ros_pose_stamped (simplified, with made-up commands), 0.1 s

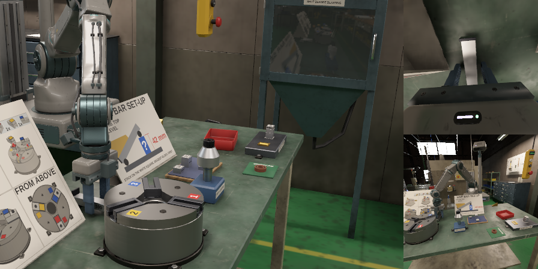R 452 -411 21, 0 0 -100, 11 99 0, 45. Base. Camera 1013 -1319 519, -31 90 -29, 94 33 4
pose: {position: {x: 0.4518, y: -0.4110, z: 0.0208}, orientation: {x: 0.053, y: 0.999, z: 0.002, w: 0.001}}
gripper: {position: 0.0449}
base: {forward: 0.0000, left: 0.0000, turn_left: 0.000}

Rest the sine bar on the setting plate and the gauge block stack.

pose: {position: {x: 0.4517, y: -0.4110, z: 0.0208}, orientation: {x: 0.053, y: 0.999, z: 0.002, w: 0.001}}
gripper: {position: 0.0049}
